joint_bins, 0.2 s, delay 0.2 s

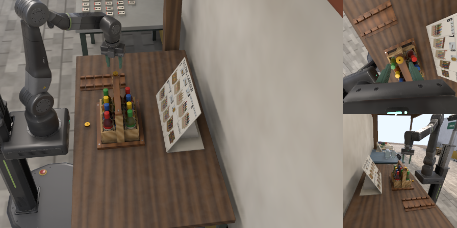R joints -35 17 93 0 70 142, 425 179 296, 1 0 -100, 96 -29 1, 50. Torso joints 484. Base. Camera 438 -1366 1500, 13 69 -71, 99 -14 4

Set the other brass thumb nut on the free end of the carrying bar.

128 128 128 128 129 128 115 128 128 128 128
